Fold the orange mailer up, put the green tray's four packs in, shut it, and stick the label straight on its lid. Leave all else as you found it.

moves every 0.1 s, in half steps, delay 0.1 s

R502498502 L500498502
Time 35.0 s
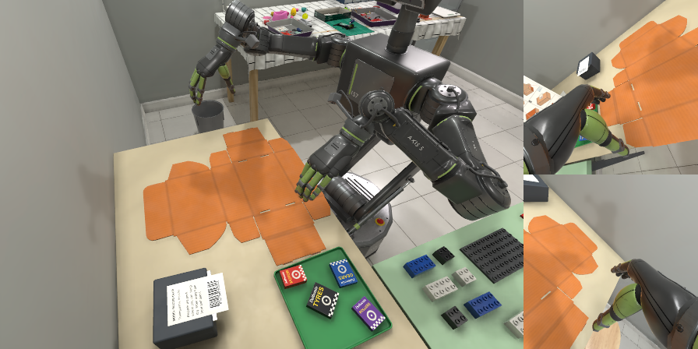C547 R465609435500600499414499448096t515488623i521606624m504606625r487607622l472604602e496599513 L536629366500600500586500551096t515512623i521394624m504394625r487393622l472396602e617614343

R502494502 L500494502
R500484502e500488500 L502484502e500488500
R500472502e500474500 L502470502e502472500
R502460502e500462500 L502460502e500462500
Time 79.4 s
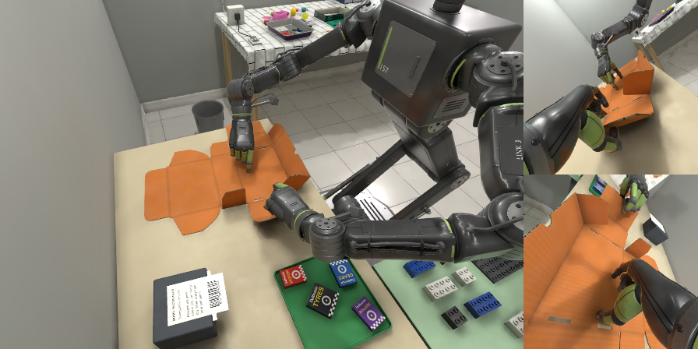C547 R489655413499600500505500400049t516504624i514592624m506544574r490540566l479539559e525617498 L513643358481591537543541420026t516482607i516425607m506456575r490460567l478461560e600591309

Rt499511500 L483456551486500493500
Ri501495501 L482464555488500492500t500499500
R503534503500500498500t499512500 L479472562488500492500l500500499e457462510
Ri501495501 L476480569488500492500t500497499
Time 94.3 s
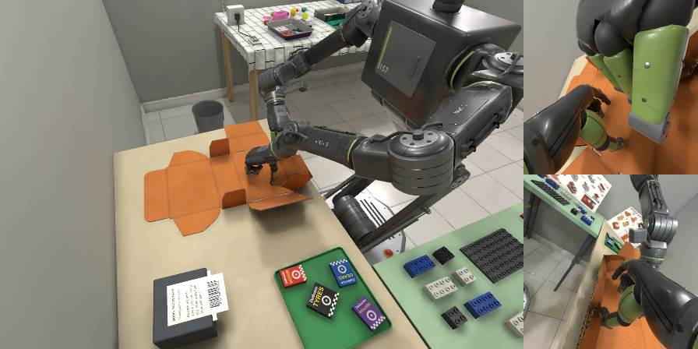C547 R521645414507595470522469408040t514509617i515585618m506544574r490540566l479539560e538623517 L499655395494599491587501451049t513498624i515411624m506456575r490460566l479461560e564578330

Rt502499501 Li501508500
R498502498
hold
hold
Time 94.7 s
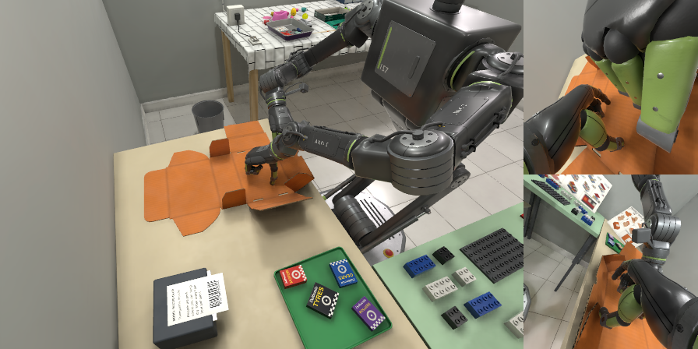C547 R521645414507595470522469408041t516509617i515585618m506544574r490540566l479539560e538623517 L499656395495599491587500451049t512498624i515411624m506456575r490460566l479461560e564578330

R496494501t500499499i500499498 Li502508501
R485462507500502498500t501508490i501490489
R473426518498504498500t500507497i500497500
R454424535498504500500t500511498i501491499m500500497r500500498l500500498
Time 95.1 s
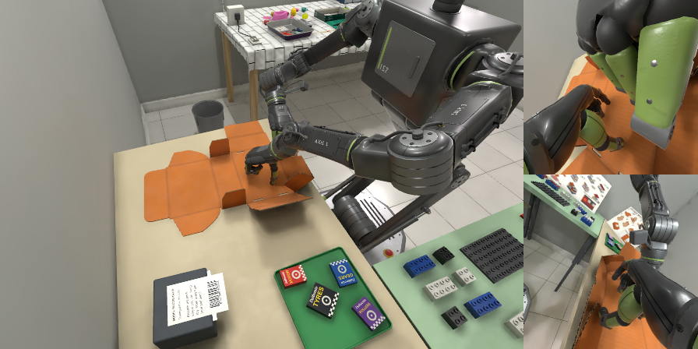C547 R519640415507595470521469407032t516514612i516578612m506544574r490540566l479539560e536620518 L499655395495599491587500451049t512498624i515411624m506456575r490460566l479461560e564578330

R438442551500506500500t500516496i502485495r500500497
R426464562500506498500t501520493i503479489m500500497r500500497l501500497
R421480567500504498500t500494495i499506495m500500502r500500502l500500502
R419494569500504500500t500488498i499512500m500500503
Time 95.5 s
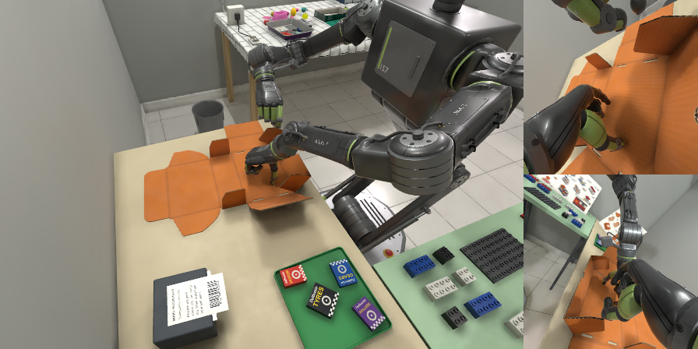C547 R508629425506595468518468407009t516530609i518564608m506544571r490540564l479539557e534615523 L499655395494599491587500451049t512498624i515411624m506456575r490460566l479461560e564578330

R419502569498506500500t500489499i499510501r500500502l500500502
R421510569i500503500
R421518569500504500500
R423528567500506500500 Li502507501
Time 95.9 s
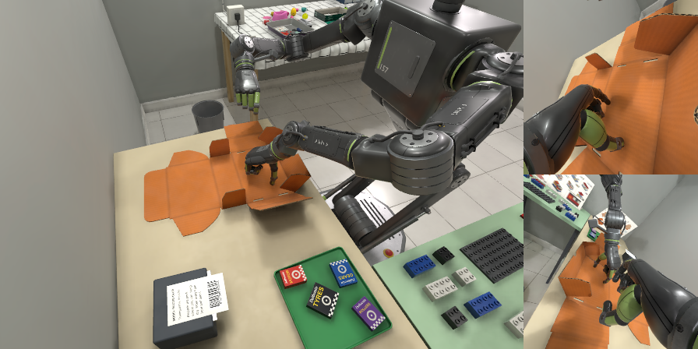C547 R492628441505594467515466407025t516519607i517575608m506544574r490540566l479539560e534611527 L499655395494599491587500451049t512498624i515411624m506456575r490460566l479461560e564578330

R426538564500506500500
R435554558500504500500
R443568548502504500500
R458586534
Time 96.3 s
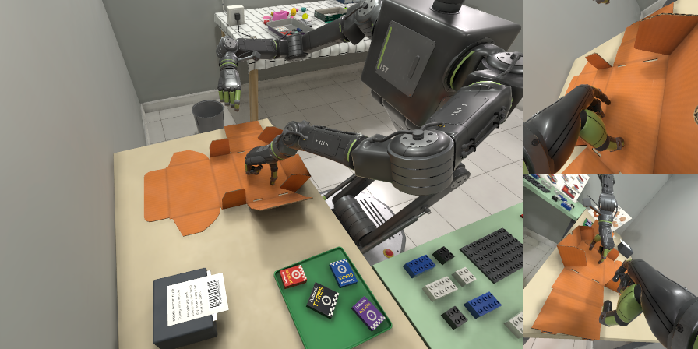C547 R475638457504594465511465407026t516519606i517576608m506544574r490540566l479539559e533611525 L499655395494599491587501451049t512498624i515411624m506456575r490460566l479461560e564578330

R473590518
R487560507
R496520501
Li501507500
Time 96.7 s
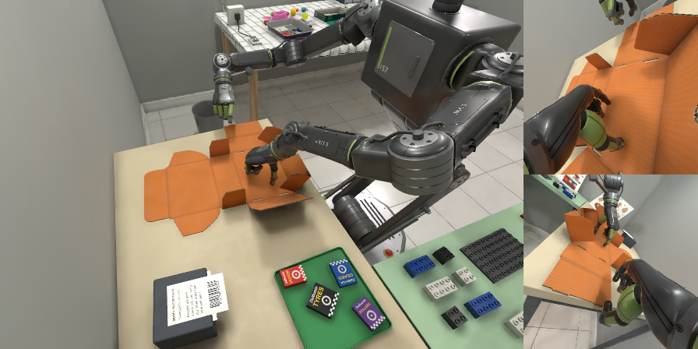C547 R471653461504594466510466407026t516519606i517576608m506544574r490540566l479539559e533614521 L499655395494599491587501451049t512498624i515411624m506456575r490460566l479461560e564578330

R498500498
hold
Li502507500
hold
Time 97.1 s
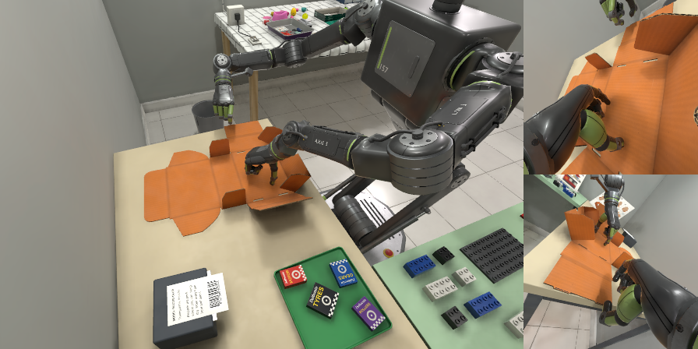C547 R471653461504594466510466407026t516519606i517576608m506544574r490540566l479539559e533614521 L499656395495599491587500451049t512498624i515411624m506456575r490460566l479461560e564578330

Li502507501
R499498496
R499498494
hold
hold
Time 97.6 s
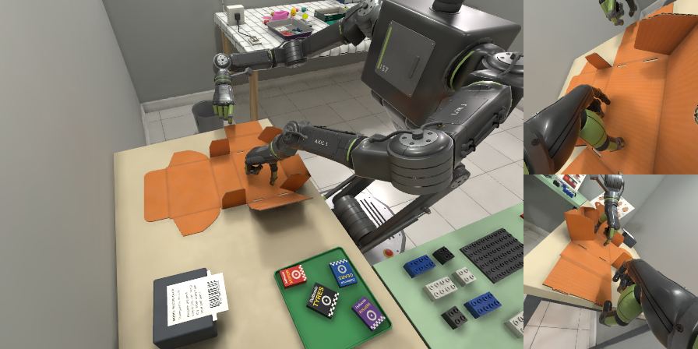C547 R471653460504594466510466407026t516519606i517576608m506544574r490540566l479539559e532614521 L499656395495599491587500451049t512498624i515411624m506456575r490460566l479461560e564578330

hold
R497512503485500499500
R494524508475500497500
R495536505481500496500
R498534498
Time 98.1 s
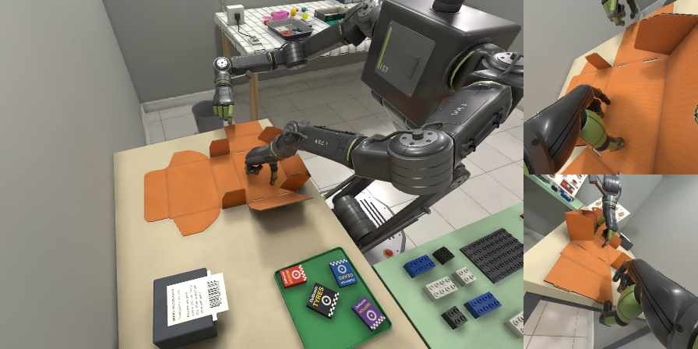C547 R470655461504590457510457410026t516519606i517576608m506544574r490540566l479539559e533616520 L499656395495599491587500451049t512498624i515411624m506456575r490460566l479461560e564578330

R500522492
R501510487
R501504487
R501500487
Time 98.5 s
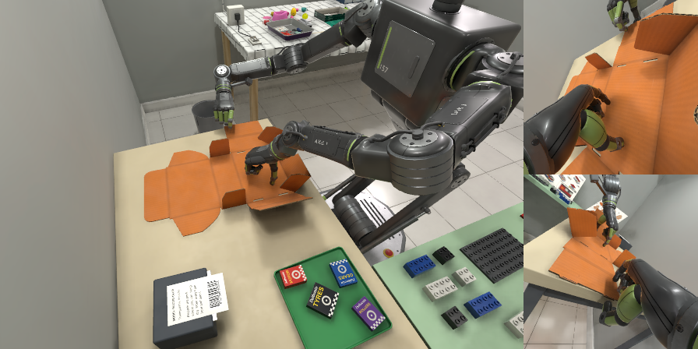C547 R470660460505589454510454412026t516519606i517576608m506544574r490540566l479539559e533618517 L499655395495599491587500451049t512498624i515411624m506456575r490460566l479461560e564578330

R502494491
R501490494
R499486494
R499482494
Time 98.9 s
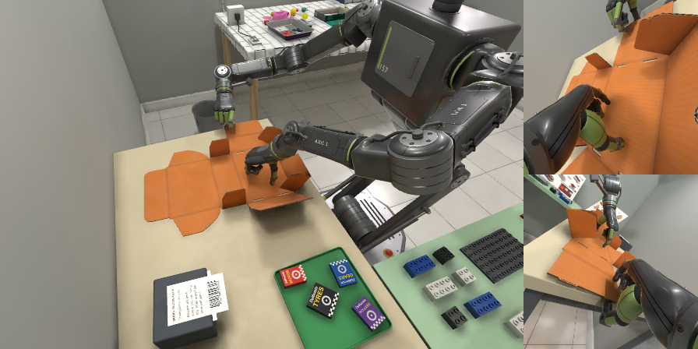C547 R471659459505589455510454412026t516518607i517576608m506544574r490540566l479539559e533618518 L499656395495599491587500451049t512498624i515411624m506456575r490460566l479461560e564578330

R500480492504500501500e499490513
R501484487508500500500
R502492483508500500500
R504496481509500502500
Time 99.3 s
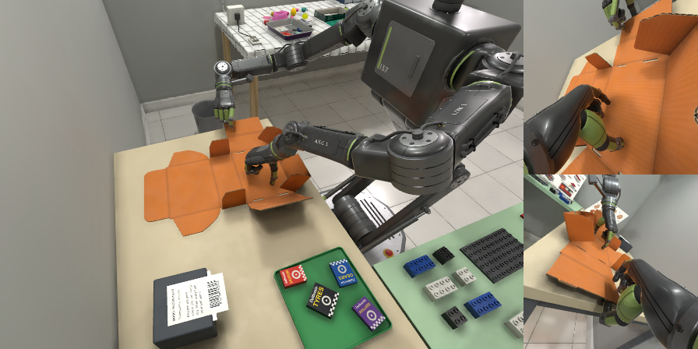C547 R471655457505590457510457410026t516519606i517576608m506544574r490540566l479539559e533617519 L499655395495599491587500451049t512498624i515411624m506456575r490460566l479461560e564578330

R505498476506500501500
R507496476 Li502506501
R520492479494500499500
R533486484489500498500
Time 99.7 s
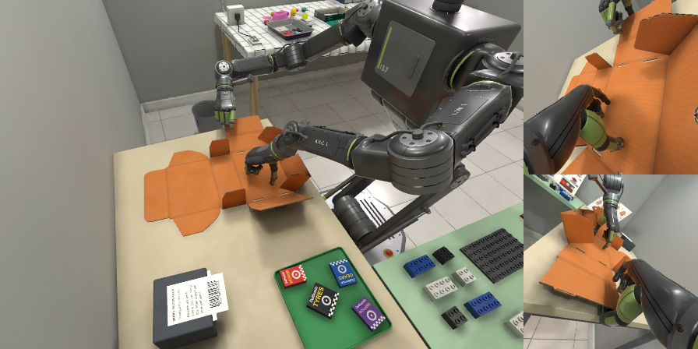C547 R473654453504592461510460409026t516519607i517576608m506544574r490540566l479539559e534617520 L499655395495599491587500451049t512498624i515411624m506456575r490460566l479461560e564578330

R542474486489500498500t501500500
R542462486491500498500
R539452483500500500500 Li502506501
R540448477510500500500
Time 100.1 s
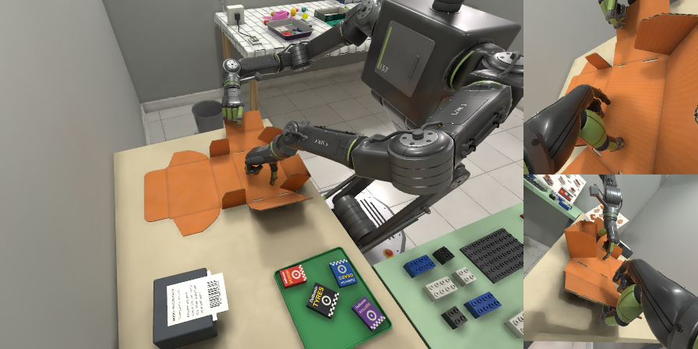C547 R482648450505589455510454412026t516519606i517576608m506544574r490540566l479539559e540618526 L499655395494599491587500451049t512498624i515411624m506456575r490460566l479461560e564578330

R534448468515500501500
R528452461515500501500e486474509
R522458452515500501500
R516464445515500501500
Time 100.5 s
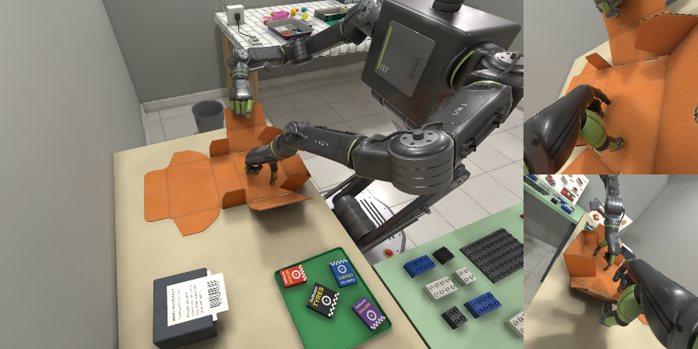C547 R488638445504593463510462408026t516518607i517576608m506544574r490540566l479539559e539614529 L499655395494599491587501451049t512498624i515411624m506456575r490460566l479461560e564578330

R515470437515500501500
R516474435515500501500
R516484435515500501500
R513492440513500501500t500500499
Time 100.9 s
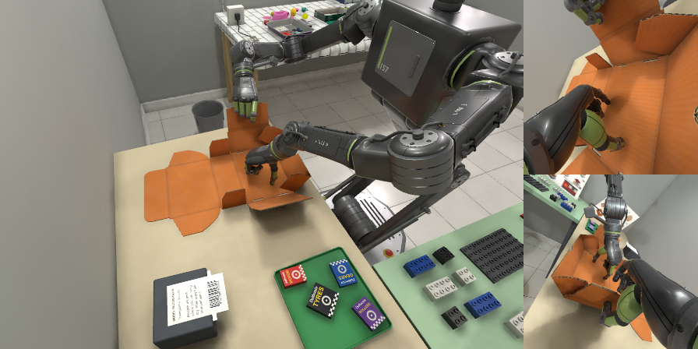C547 R493631431503597475511474404027t516518607i517576608m506544574r490540566l479539560e530611520 L499655395494599491587501451049t512498624i515411624m506456575r490460566l479461560e564578330

R508496461
Rt500501499l500499500
R497498497500502500500t501502499
hold
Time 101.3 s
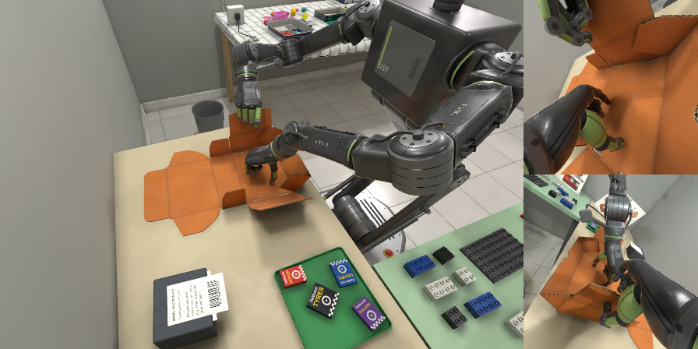C547 R495631425502598479511479403028t516517607i517576608m506544574r490540566l479540560e528611516 L499655395494599491587501451049t513498624i515411624m506456575r490460566l479461560e564578330

R498500498t501503498
R497498503
R487488532 L505534493
R478476564t501503498 L505530493
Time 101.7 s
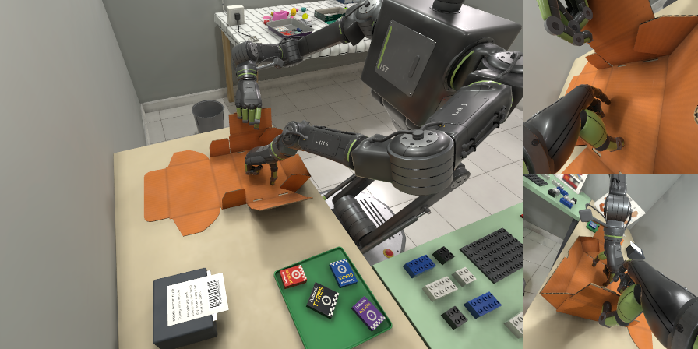C547 R494630426502598479511479403027t517518607i517576608m506544574r490540566l479539560e528611518 L499655395494599491587501451049t513498624i515411624m506456575r490460566l479461560e564578330

R473472582 Li501506500
R475472579
R479460564t499499500
R480450539502498500500t499498501
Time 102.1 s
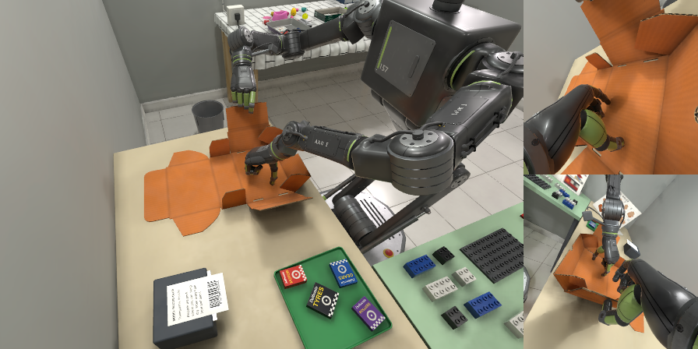C547 R490625441502598479510479403024t518520605i517576608m506544574r490540566l479539560e531607526 L499655395495599491587500451049t513497624i515411624m506456575r490460566l479461560e564578330

R462464496505498503500t499498501
R441490458508496506500
R433506439508494508500
R433508439508494510500
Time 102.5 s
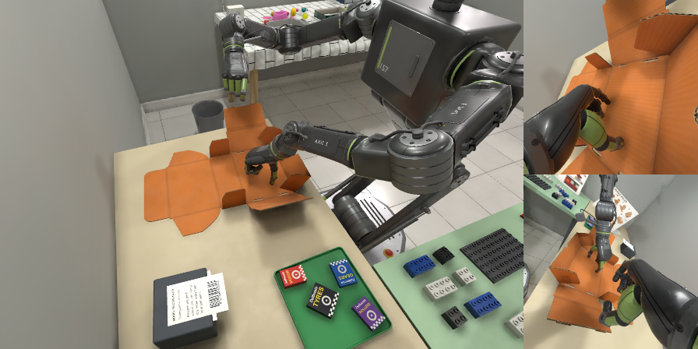C547 R480618441500598482513482403026t517518606i517576608m506544574r490540566l479539559e523602517 L499656395495599491587500451048t512497623i515411624m506456575r490460566l479461560e564578330

R435514441508496510500
R437522440508496510500 Li501505501
R449538444508494510500
R460554450508494510500
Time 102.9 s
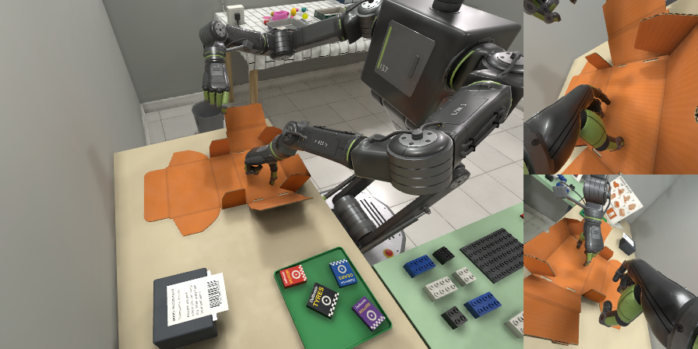C547 R466622429494599488518489402026t517518606i517576608m506544574r490540566l479539559e516599501 L499655395495599491587500450048t512497623i515411624m506456575r490460566l479461560e564578330

R475572461507496511500
R485582471507496513500
R494588483507496511500
R498582490506496509500e508522490
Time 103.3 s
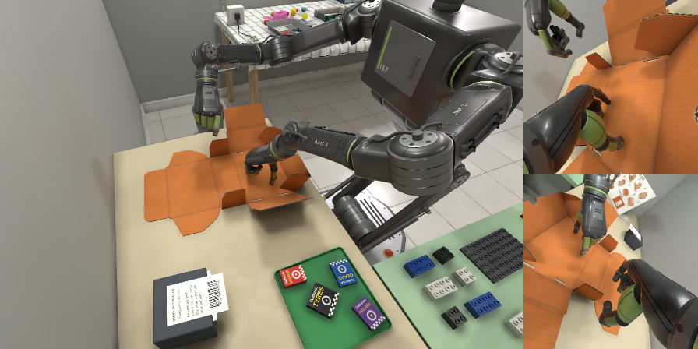C547 R461637422487599493523496403026t517518606i517576608m506544574r490540566l479539559e516603493 L499655395495599492587501450047t513496623i515411624m506456575r490460566l479461560e564578330

R499552494506496507500
R500518498
hold
Li500505501
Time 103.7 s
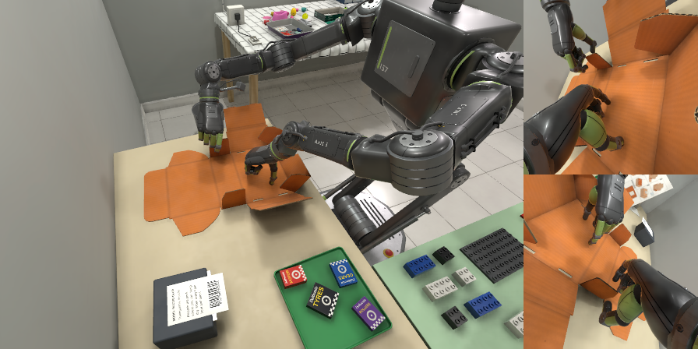C547 R461647421483599496525500403026t517518606i517576608m506544574r490540566l479539559e517605492 L499655395494599492587501450047t512496623i515411624m506456575r490460566l479461560e564578330

hold
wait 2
R500500502
Li501504500
hold
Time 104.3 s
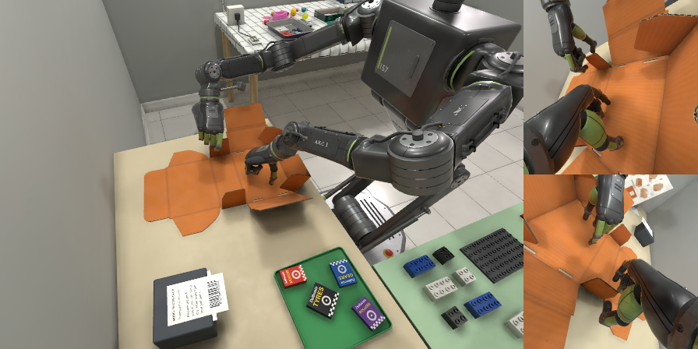C547 R461646421483598496525500403026t517518606i517576608m506544574r490540566l479539559e517605493 L499655395494599492587501450047t512496623i515411625m506456575r490460566l479461560e564578330

hold
Rt500504500i500495500
hold
Rt500504500i500495500
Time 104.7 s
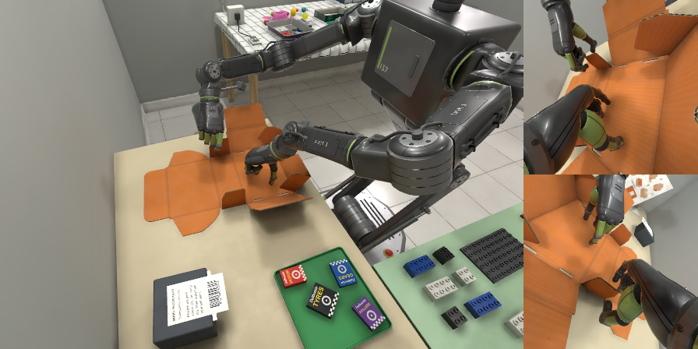C547 R461646421483598495525500403022t516521606i517572608m506544574r490540566l479539559e517605493 L499655395495599491587500450047t512496623i515411624m506456575r490460566l479461560e564578330

Ri501495500
Ri501495500
Rt500496500i501495500
Ri500495500
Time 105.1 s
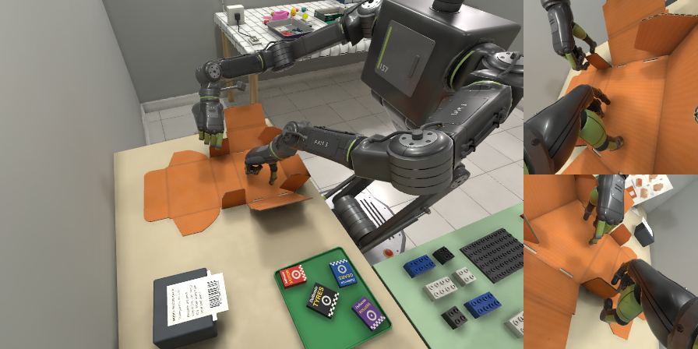C547 R461646421483598495525500403017t516523606i518567608m506544574r490540566l479539559e517605493 L499655395495599491587500450047t512496623i515411624m506456575r490460566l479461560e564578330

Ri500495500
Ri501495500
Ri501495500
Ri501495500
